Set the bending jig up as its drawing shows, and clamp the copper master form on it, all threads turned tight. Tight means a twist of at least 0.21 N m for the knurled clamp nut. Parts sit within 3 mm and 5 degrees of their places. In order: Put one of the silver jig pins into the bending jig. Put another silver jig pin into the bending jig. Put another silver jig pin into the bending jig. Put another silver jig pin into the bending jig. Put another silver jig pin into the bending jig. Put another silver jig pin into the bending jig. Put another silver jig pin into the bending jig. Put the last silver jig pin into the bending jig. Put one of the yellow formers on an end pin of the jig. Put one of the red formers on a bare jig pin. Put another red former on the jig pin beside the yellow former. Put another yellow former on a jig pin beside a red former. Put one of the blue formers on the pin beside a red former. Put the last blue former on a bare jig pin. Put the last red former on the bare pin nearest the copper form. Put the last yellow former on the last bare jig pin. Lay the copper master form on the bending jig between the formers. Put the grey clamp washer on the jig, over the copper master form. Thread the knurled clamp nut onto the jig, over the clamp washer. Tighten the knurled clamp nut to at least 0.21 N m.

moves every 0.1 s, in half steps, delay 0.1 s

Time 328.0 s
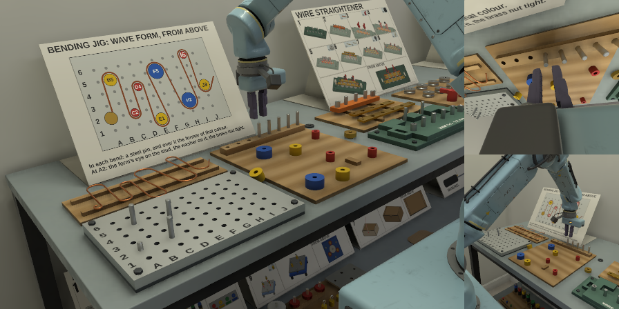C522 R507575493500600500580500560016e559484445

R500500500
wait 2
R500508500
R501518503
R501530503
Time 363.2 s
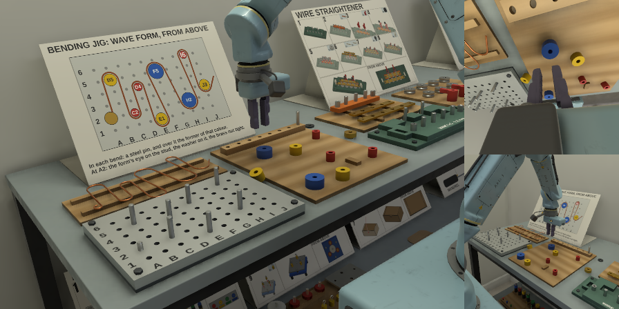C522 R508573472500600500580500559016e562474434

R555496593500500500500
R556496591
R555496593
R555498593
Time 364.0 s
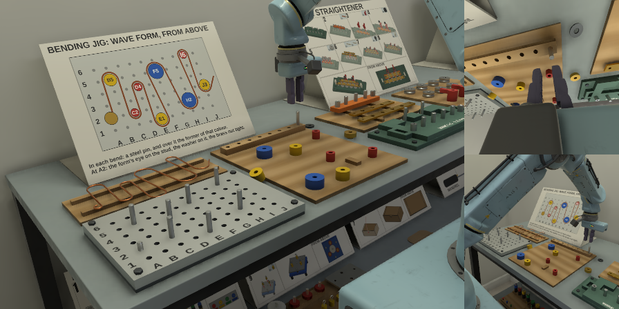C522 R530573510500600500581500559016e573485450

R502514505e508510511
R500506500e508506506
Re502502501
R498500499
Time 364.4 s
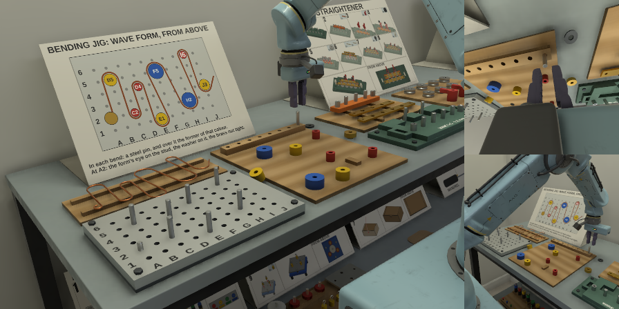C522 R531575511500600500581500559016e575488453

hold
hold
R500510500
R499520497
R498530499
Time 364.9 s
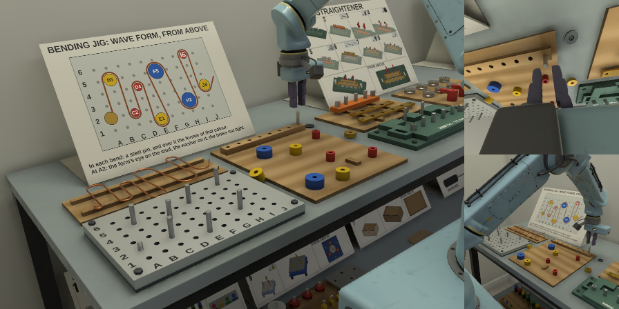C522 R531576511500600501581500559016e574488453

R500532500
R504528502
R505520503
R504510502
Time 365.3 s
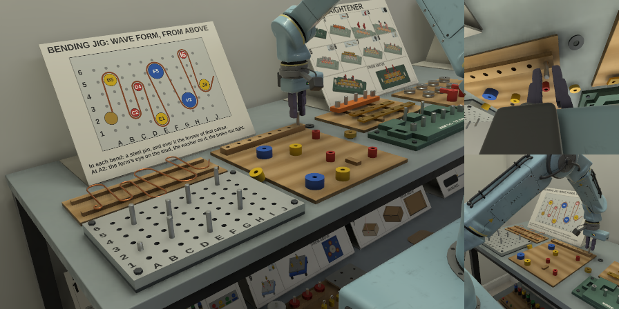C522 R531582511500600500580500559016e574490455

R502504501
hold
R500500500500500500484
hold
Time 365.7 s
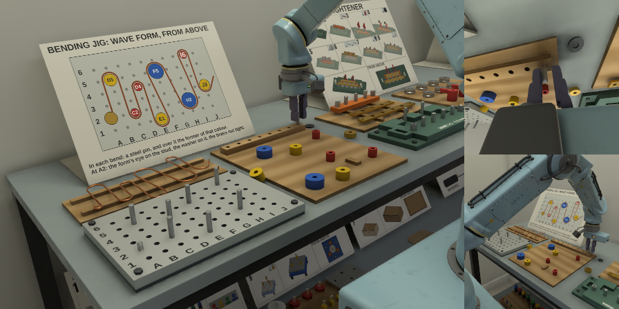C522 R532584511500600500581500559015e574491455

hold
hold
hold
hold
R500488500
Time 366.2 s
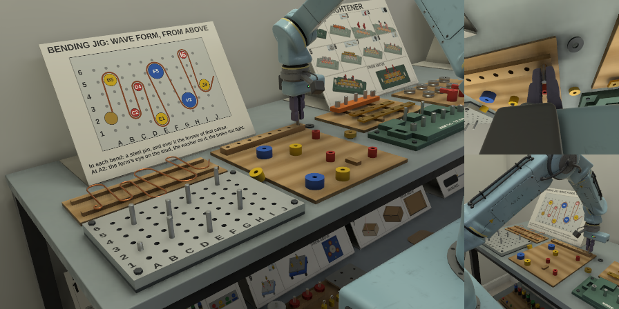C522 R532584511500600500581500559006e574491455

R500476500
R500464500
R497456496
R492448476
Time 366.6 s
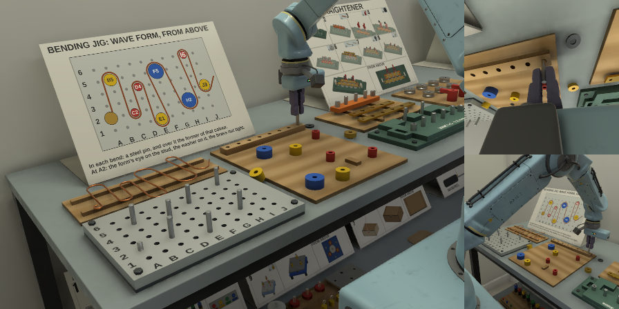C522 R532579511500600500581500559006e574489454

R482446449
R474464421
R467488407
R465500401
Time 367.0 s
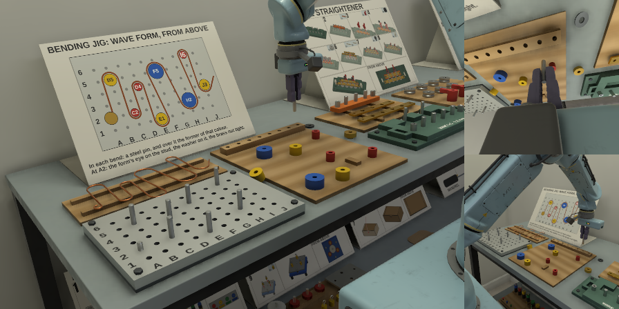C522 R528569501500600501581500559006e574480445

R467500402
R468498400
R468498400
R465500401e489474459
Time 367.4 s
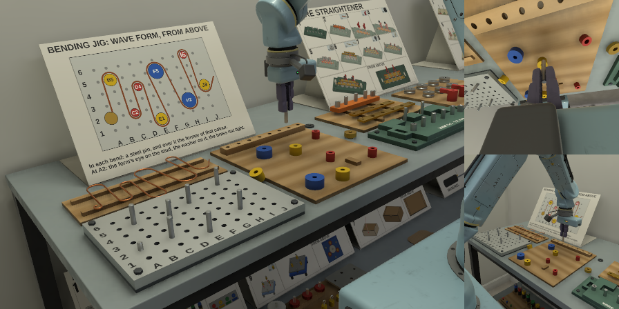C522 R521569479500600501581500559006e571472434

R465500401
R465500401
R464498399
R465500401
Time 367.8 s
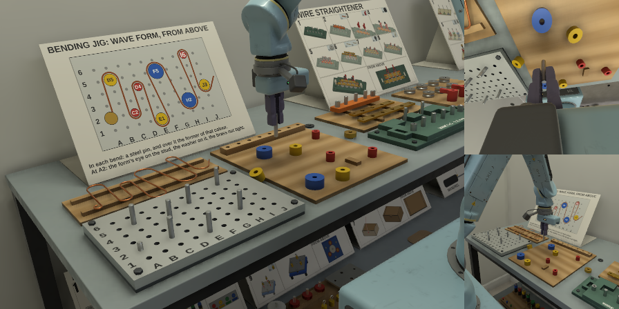C522 R513569458500600501580500559006e567467424

R467500402
R466500399
R468506405
R473524423
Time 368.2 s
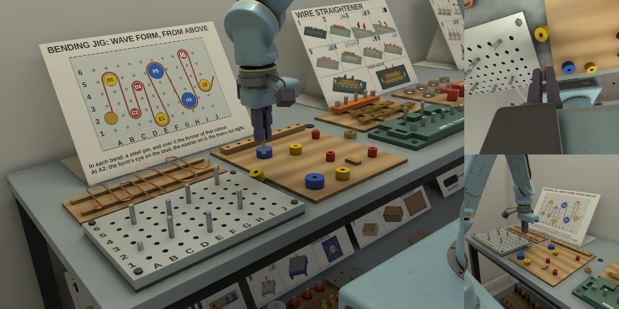C522 R506569436500600500580500559006e563464415

R480540444
R491542469
R497530488
R499516497
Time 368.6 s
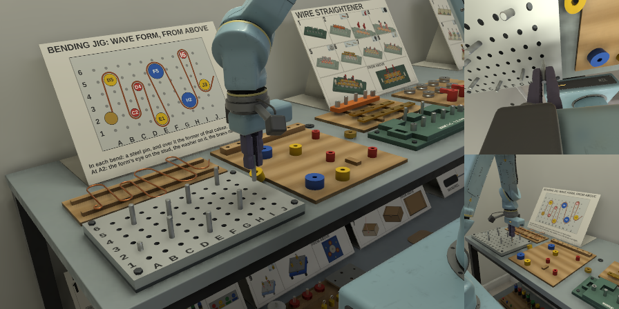C522 R502576423500600500580500560006e556465413

hold
hold
R500500500
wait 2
R500506500
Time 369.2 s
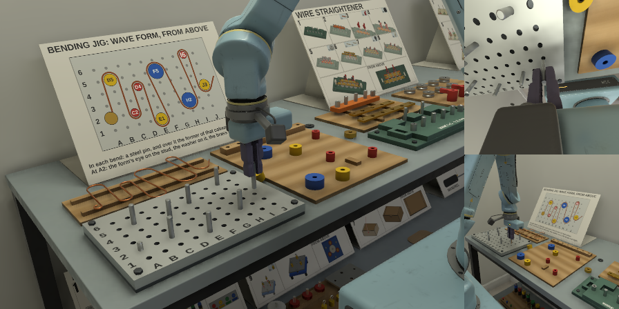C522 R501579422500600500580500559006e555466414

R500512500
R500514500
R500514500
R500514500
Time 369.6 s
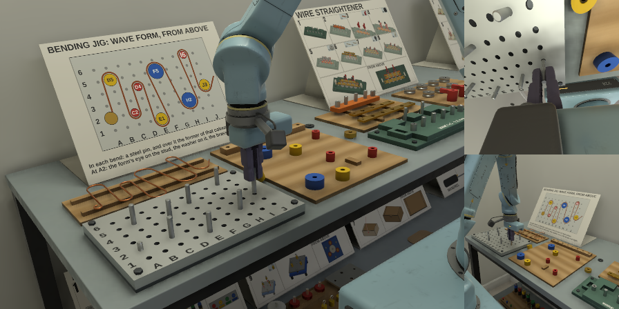C522 R501581422500600500580500559006e553467414

R500516500
R500516500
R500514500
hold
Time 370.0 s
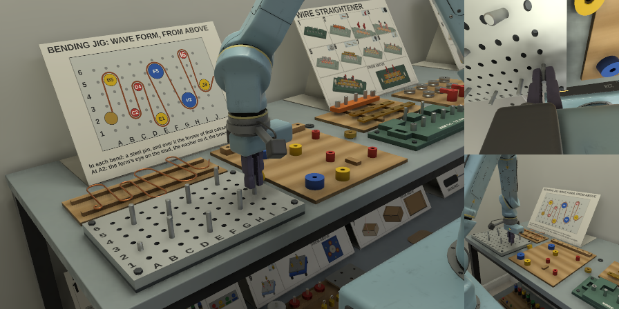C522 R501584422500600500580500559006e551469416

R500502500
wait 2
R500502500500500500510
R500502500500500500509
hold
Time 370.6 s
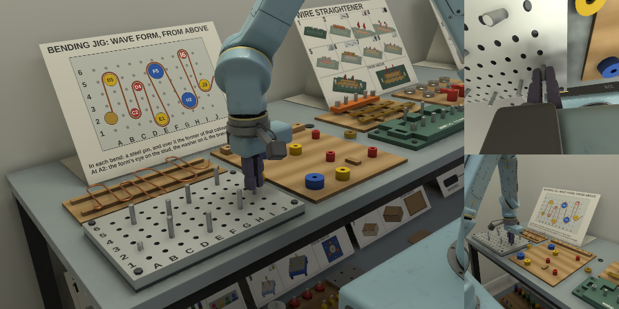C522 R501585422500600500580500559009e551469416

hold
R500500500
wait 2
R498494499
R498486499
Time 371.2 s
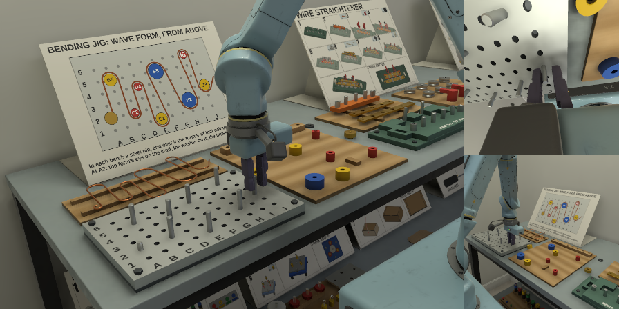C522 R501585422500600500580500559016e550469416

R498474499
R502464501500500500520
R531462510
R563466521
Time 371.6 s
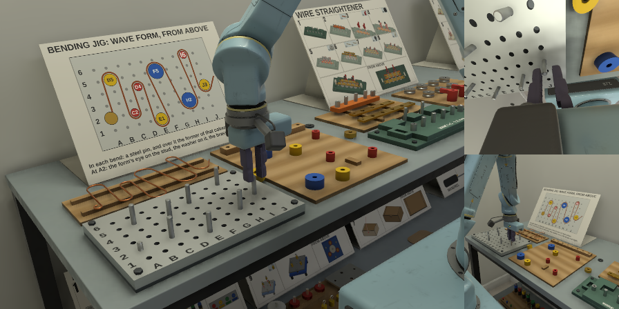C522 R501580422500600500580500559018e554467414

R587478531e570476487
R596492535500498500500
R602500538
R600502537
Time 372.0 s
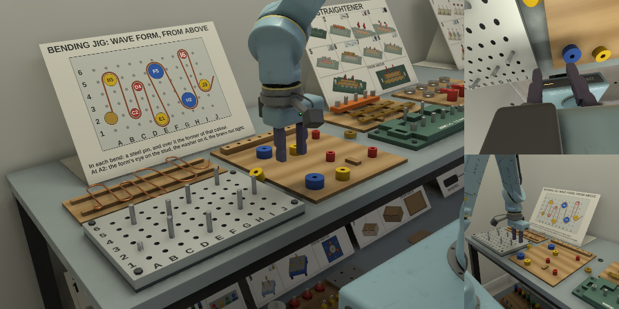C522 R518575429500600500580500560036e568461410

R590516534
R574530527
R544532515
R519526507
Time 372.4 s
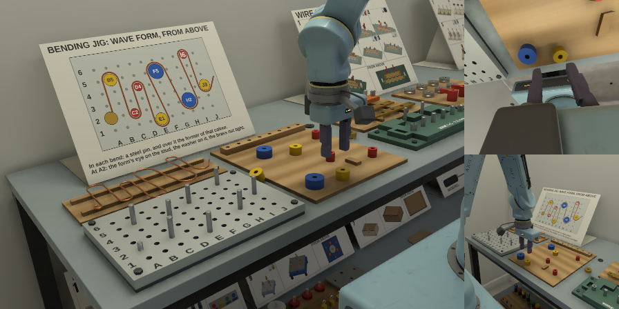C522 R537578436500600500580500560036e576460410

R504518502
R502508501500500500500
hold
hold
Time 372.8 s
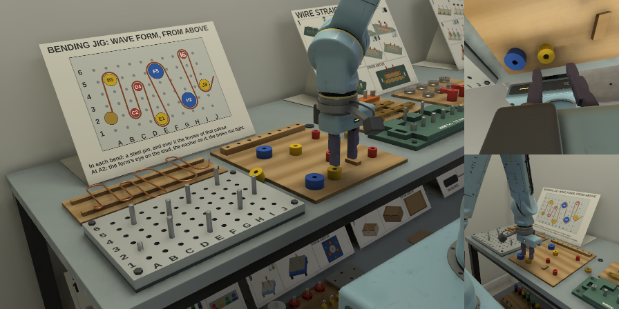C522 R540582437500600500580500560036e575461414

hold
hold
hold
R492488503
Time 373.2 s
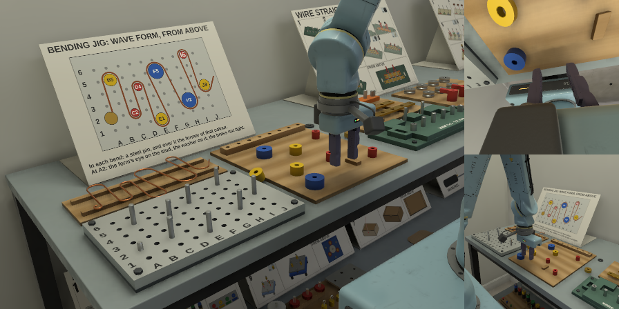C522 R540582437500600500580500560036e575461414

R480474508
R457466519
R434470531
R423496536
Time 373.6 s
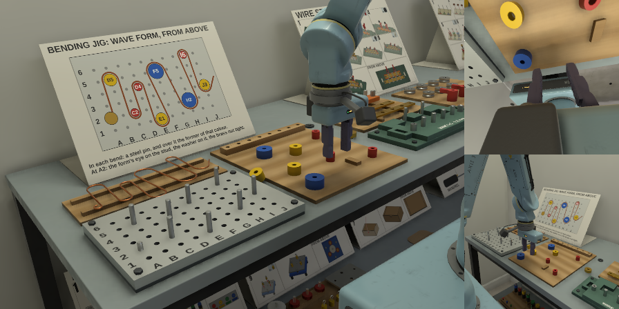C522 R537579438500600500580500560036e575461412

R427522532
R452534521
R480532508
R496518503
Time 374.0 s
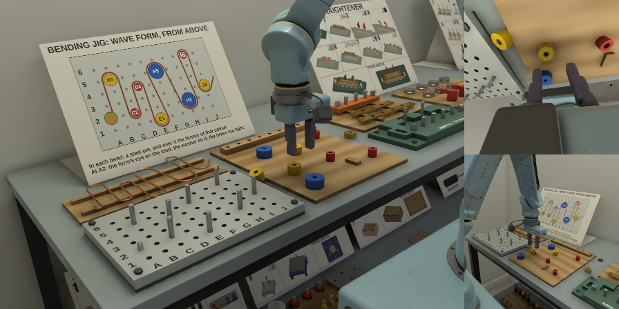C522 R521580445500600500580500560036e567466421

R497508501
hold
R500500500
hold
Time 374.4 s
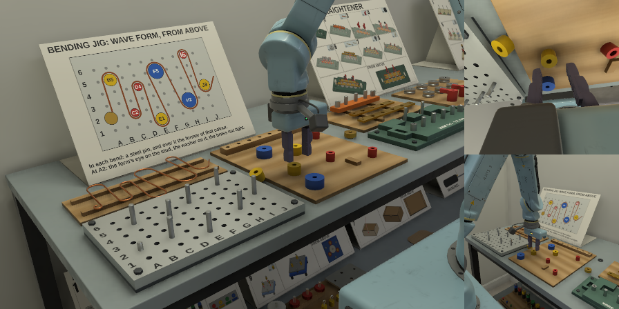C522 R520583445500600500580500560036e565467423

hold
hold
R495512502
R491522505
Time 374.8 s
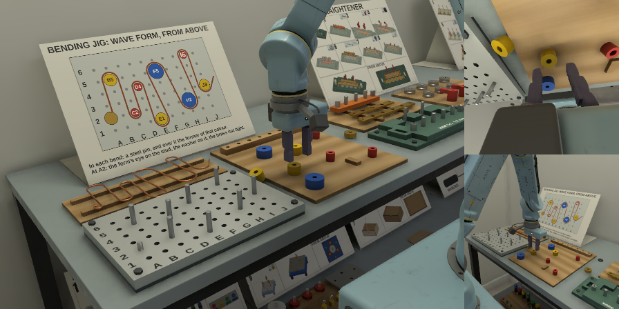C522 R520583445500600500580500560036e565467423

R493526505
R499526502
R504520502
R505514503
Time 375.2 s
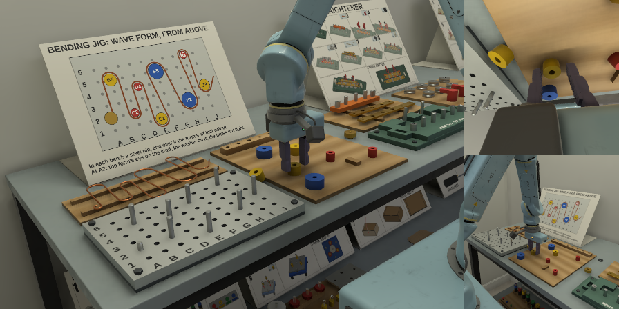C522 R519588446500600500580500560036e562470426

hold
hold
hold
R500500500500500500464
hold
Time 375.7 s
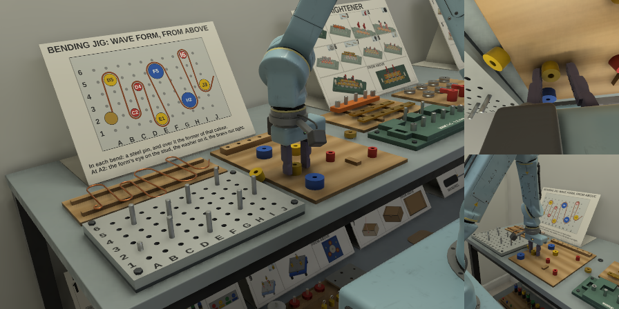C522 R520590447500600500580500560036e561471427

hold
hold
hold
hold
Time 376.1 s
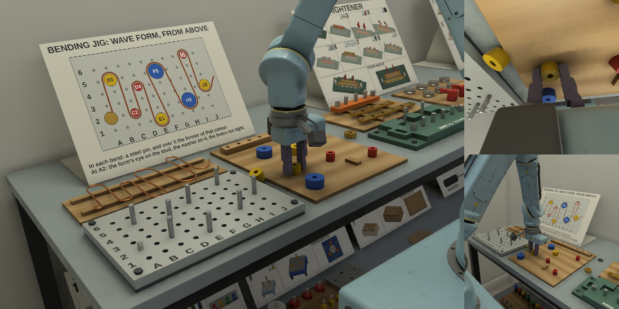C522 R520590447500600500580500560025e561471427

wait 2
R500488500
R496474498
R486452491
R470440483e517478468
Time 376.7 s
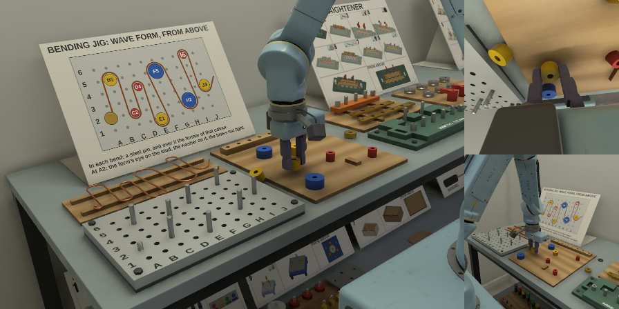C522 R519586446500600500580500560025e562470426

R447446468e500486471
R428462456
R417480447
R415494446
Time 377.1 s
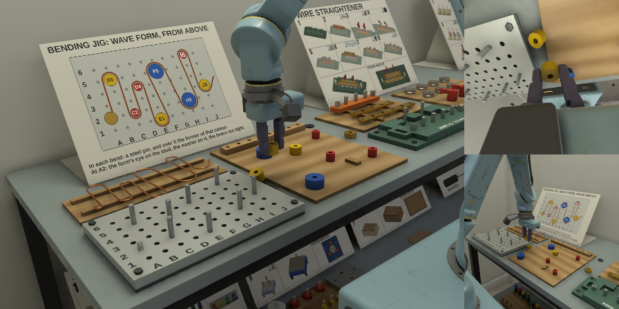C522 R507575438500600500580500560025e562466419

R412500447
R413498445
R415496446500500500500
R413498445
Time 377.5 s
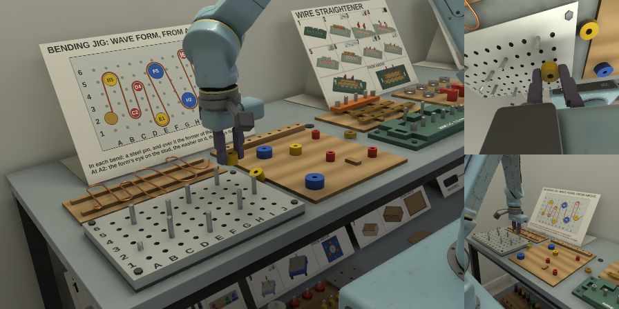C522 R488574426500600500580500560025e551470417

R411498444
R413498445
R413498445e442532487
R414498448e440536487
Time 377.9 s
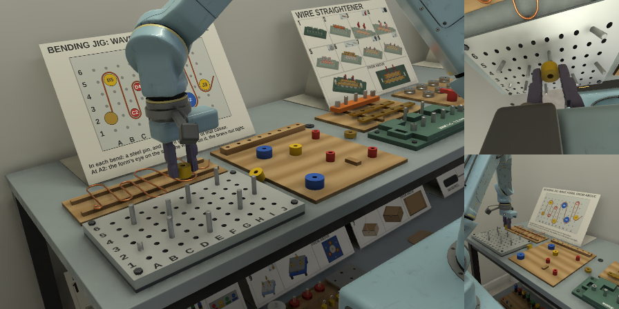C522 R471574415500600500580500560025e537475413

R420498450e444534482
R429498455e450532480
R452504470
R477510484
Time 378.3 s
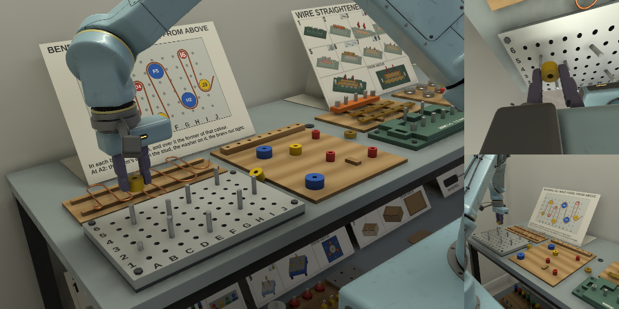C522 R453573404500600500580500560025e525483410

R491508496
hold
R500500500
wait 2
R503502495
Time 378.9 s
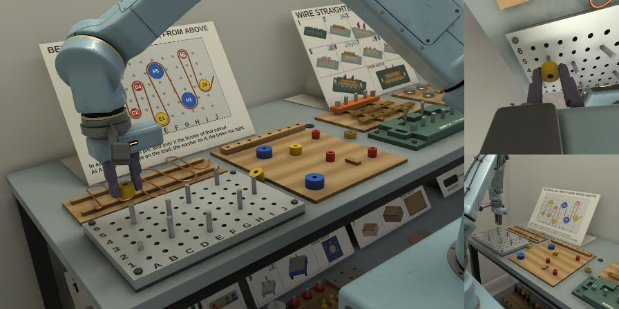C522 R451575402500600500580500560025e522485409

R507506490
R507510490
R505512494
R504514495
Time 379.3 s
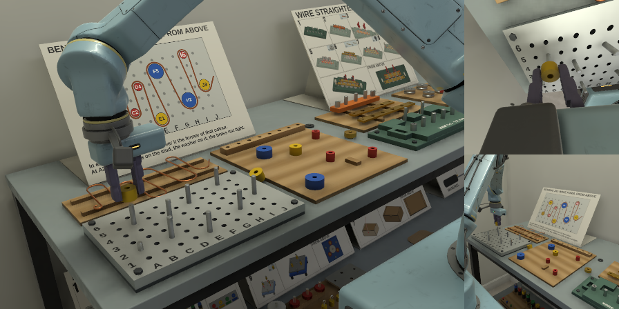C522 R452576401500600500580500560025e522484408

R503514499
R500520500
R500528500
R500532500
